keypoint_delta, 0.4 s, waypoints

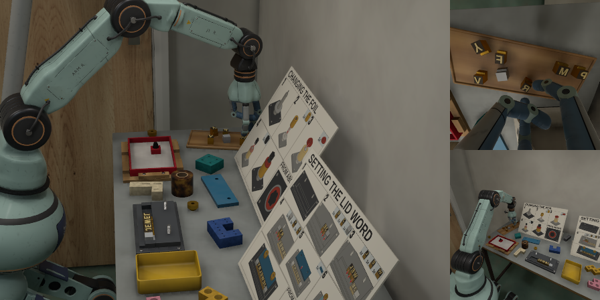R 63 847 1973, -1 100 0, 91 1 -41, 34, tips 0 29 102, 20 11 147, -20 11 147. Base. Camera 901, 1 42 91, 100 -1 0

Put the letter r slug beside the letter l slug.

R494515499505500499496500500t500500499i500500500m501500500 B500500500
